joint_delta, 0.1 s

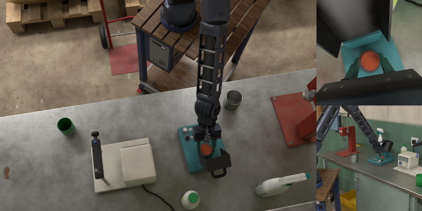R joints -45 32 -5 113 45 4 135, 713 431 53, 39 36 -85, 68 -73 0, 53. Camera 1116 437 1303, -33 -21 -92, -57 82 2

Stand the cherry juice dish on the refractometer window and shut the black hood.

R502501502500500499499527
